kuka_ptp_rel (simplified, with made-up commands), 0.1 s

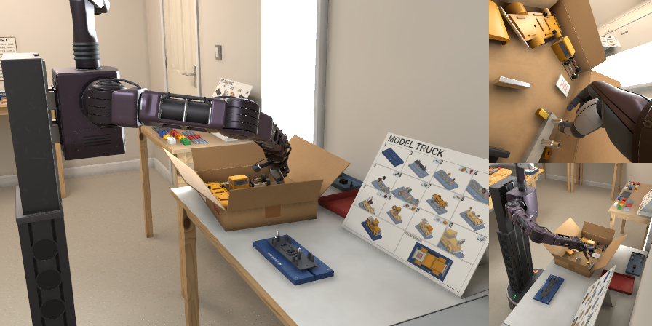R joints 85 31 -113 79 99 -22 -46, 596 -57 72, 38 -6 -92, 17 99 0, 13, tips 12 21 105, 13 57 105, 5 36 63, -8 34 56, -18 33 51. Torso joints 678. Base. Camera -110 -1347 575, 39 88 -28, 91 -41 -1

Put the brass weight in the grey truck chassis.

PTP_REL {A1 -2.05, A2 0.24, A3 1.16, A4 -0.42, A5 0.64, A6 0.22, A7 -3.58}
GRIP(13.6)
